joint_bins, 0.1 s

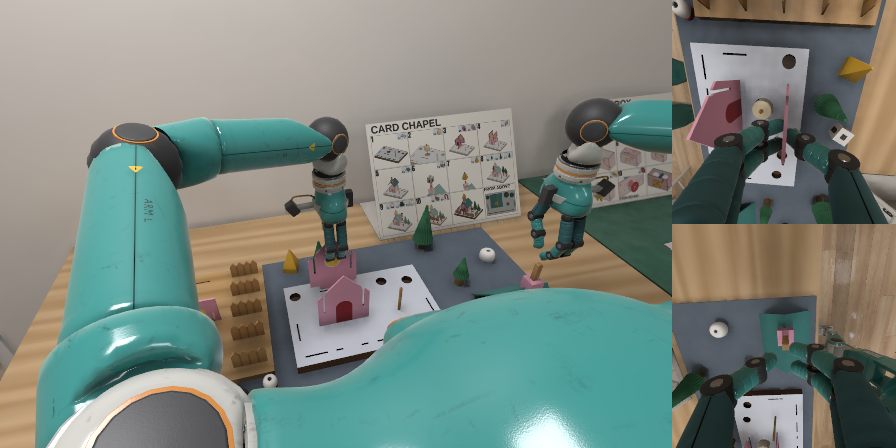R joints 74 94 -61 123 99 -84 -132, 365 -336 988, 1 0 -100, -100 0 -1, 13, tips 0 -16 146, 12 14 147, -12 15 147. L joints 105 37 -90 81 -75 78 63, 495 39 953, -4 0 -100, 100 1 -4, 0, tips 0 9 145, 12 -6 146, -12 -6 146. Torso joints 479. Base. Camera -69 156 1429, 80 -18 -58, -24 -97 -3

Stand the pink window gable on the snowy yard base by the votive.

128 128 128 128 128 128 128 26 128 128 128 128 128 128 128 128 128 128 127 127 127 128 129 128 0 128 128 128 128 128 128 128 128 128 128 128 128 128
